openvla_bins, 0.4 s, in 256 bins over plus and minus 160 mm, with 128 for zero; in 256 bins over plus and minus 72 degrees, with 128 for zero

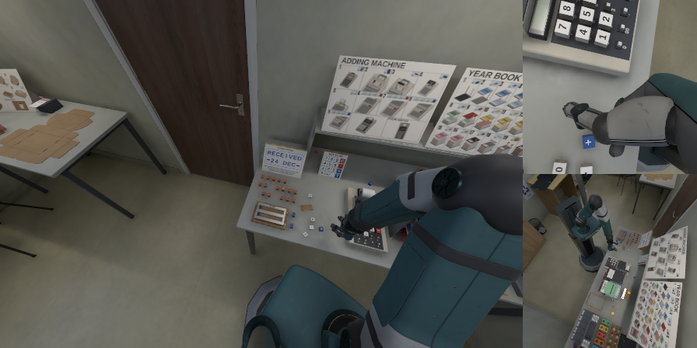R 313 229 768, -39 4 92, 57 79 21, 0, tips 64 45 113, 21 48 122, 5 37 105. Base. Camera 850, 0 -59 -81

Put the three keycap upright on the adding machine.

54 130 147 123 134 143 0 128 128 128 128 128 128 128 128 128 128 128 128
